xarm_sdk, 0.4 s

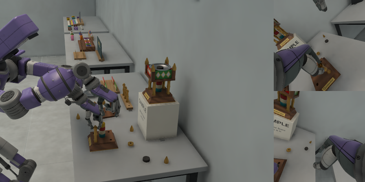R 712 -221 255, 2 1 -100, 100 -5 2, 26, tips 15 19 125, 15 76 126, 6 44 75, -10 41 65. L 619 -110 119, 2 -1 -100, -100 -8 -2, 9, tips 16 -30 125, 15 -63 126, 7 -45 62, -10 -43 56. Base. Camera 929 -1289 833, -9 91 -40, 99 11 2
right.set_servo_cartesian([712.0, -220.6, 255.3, 178.8, -0.8, 87.4])
right.set_gripper_position(229)
right.move_thumb(15.3, 18.8, 124.5)
right.move_index(14.6, 75.6, 125.7)
right.move_middle(6.0, 43.6, 74.5)
right.move_ring(-10.1, 40.6, 65.5)
left.set_servo_cartesian([619.0, -110.2, 118.6, -178.8, -0.7, -85.3])
left.set_gripper_position(77)
left.move_thumb(15.9, -30.2, 124.5)
left.move_index(15.3, -62.8, 125.8)
left.move_middle(6.8, -45.1, 62.2)
left.move_ring(-10.1, -42.7, 56.1)
base.move(0.0, 0.0, 0.0)

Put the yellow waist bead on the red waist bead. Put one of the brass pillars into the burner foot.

right.set_servo_cartesian([712.1, -220.6, 255.3, 178.8, -0.8, 87.4])
right.set_gripper_position(230)
right.move_thumb(15.4, 18.4, 124.5)
right.move_index(14.5, 75.2, 125.7)
right.move_middle(5.7, 43.1, 74.5)
right.move_ring(-10.1, 40.5, 64.9)
left.set_servo_cartesian([619.4, -104.9, 136.4, -178.8, -0.7, -85.3])
left.set_gripper_position(157)
left.move_thumb(15.9, -23.8, 124.3)
left.move_index(15.3, -69.2, 125.6)
left.move_middle(6.8, -44.1, 66.2)
left.move_ring(-10.1, -41.7, 61.1)
base.move(0.0, 0.1, 0.0)
